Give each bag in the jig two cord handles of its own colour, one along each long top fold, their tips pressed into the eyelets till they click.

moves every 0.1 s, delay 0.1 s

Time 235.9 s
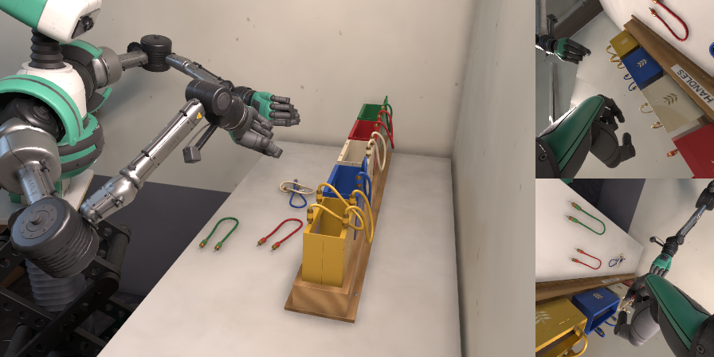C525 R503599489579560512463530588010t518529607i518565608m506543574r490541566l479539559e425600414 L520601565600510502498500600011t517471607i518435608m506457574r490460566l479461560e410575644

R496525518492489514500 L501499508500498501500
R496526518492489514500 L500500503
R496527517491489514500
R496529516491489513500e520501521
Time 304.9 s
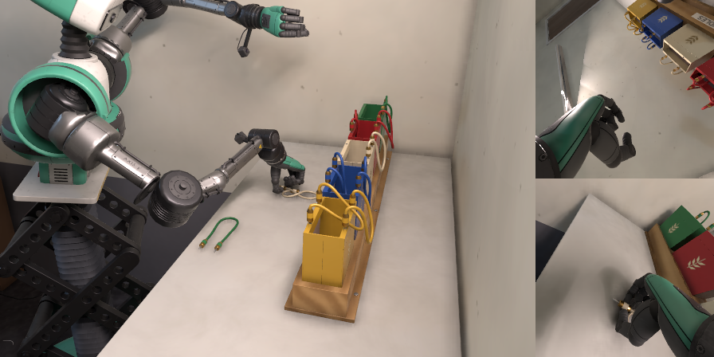C525 R510661574500600500565500576003t517533606i518558608m507543573r490540566l479539559e450620485 L526552596599511505495500600011t518471607i518435607m507457574r490460566l478461559e406538662

Ri501494498m500500497r500500497
Rt501506498m500500497r500500497l501501497
R499501500m500500497
Rm500500497r500500497l500500498
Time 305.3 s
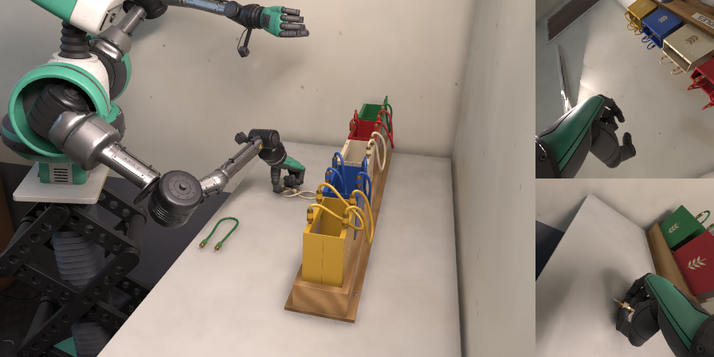C525 R510661574500600500565500576001t518535605i519557607m507544569r491540562l480539555e450620485 L526552596599511505495500600011t518471607i518435607m507457574r490460566l478461559e406538662

Rm500500497r500500497l500500498
hold
Rm500500497r499501498l500501498
hold
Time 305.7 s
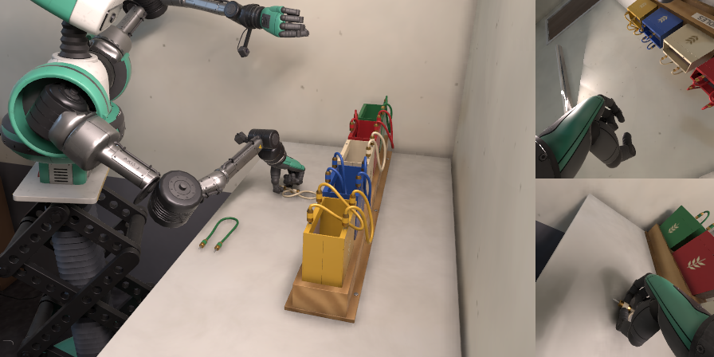C525 R510661574500600500565500576001t518535606i519557607m507544566r491540559l479540553e450621485 L526552596599511505495500600011t518471607i518435607m507457574r490460566l478461559e406538662

hold
R500498500t500507497i501493497m500501499r500501499l500501499
R500493500t501511494i502489494
R500485500500499499500t502513494i503488493r500501499
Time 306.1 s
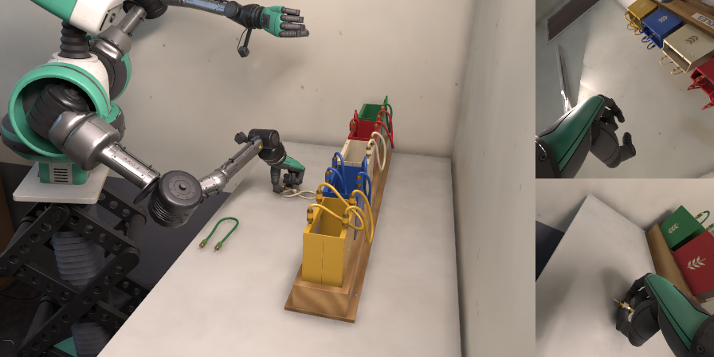C525 R510661574500600500565500576001t517535606i519557608m507544564r490541557l479541552e450620485 L526552596599511505495500600011t518471607i518435607m507457574r490460566l478461559e406538662

R500478499499498497500t502514493i503487492r500501499l500501500
R500470498498496494500m500501499
R501464498497493490500r500501499
R502461498497490487500r500501499
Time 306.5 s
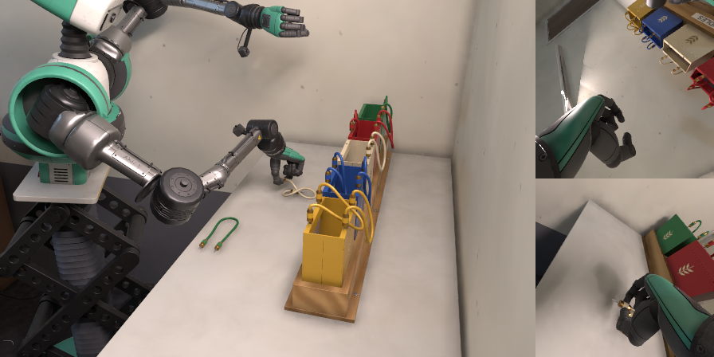C525 R510651574506600498562497579000t517536605i519556607m507545563r490542556l478542551e452617483 L526552596599511505495500600011t518471607i518435607m507457574r490460566l478461559e406538662

R502461497496489486500
R502461496496489485500
R503460495496489485500
R504460495497489485500
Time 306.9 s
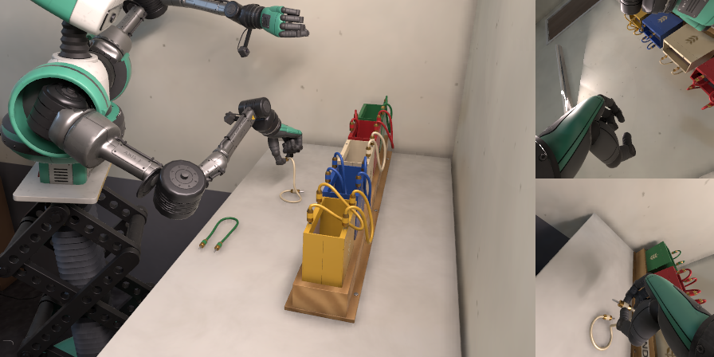C525 R512634572528596496547490587000t517536605i519556608m507545563r490543556l478542551e454611479 L526552596599511505495500600011t518471607i518435607m507457574r490460566l478461559e406538662

R504461495497489485500
R504462495496489485500e504482489
R504462494496489485500
R505462494496489485500
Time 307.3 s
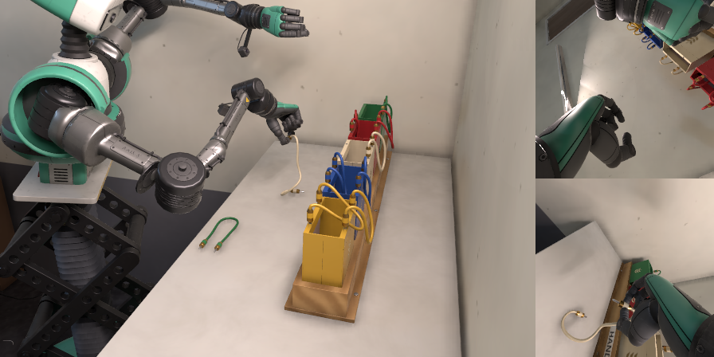C525 R515618570549587497530486594000t517536605i519556608m507545563r490543556l478542551e455604474 L526552596599511505495500600011t518471607i518435607m507457574r490460566l478461559e406538662

R505462494496489485500 L499501499500501500500
R505462494496489485500 L498509498500504500500
R505463493496490485500 L497519498500508500500
R505467494497491487500 L497526499500511500500
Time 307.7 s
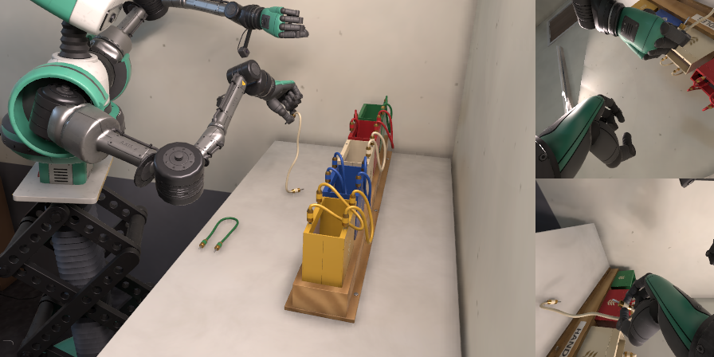C525 R518601568567574502512487598000t517536605i519556608m507545563r490543556l478542551e456598471 L526555595599511501499500600011t518471607i518435607m507457574r490460566l478461559e408545666

R505472496497492489500 L497528500500512500500
R505474496497492490500 L497530500500513500500
R505470494497491488500 L496535497500516499500
R505467493497490487500 L495540494500518499500
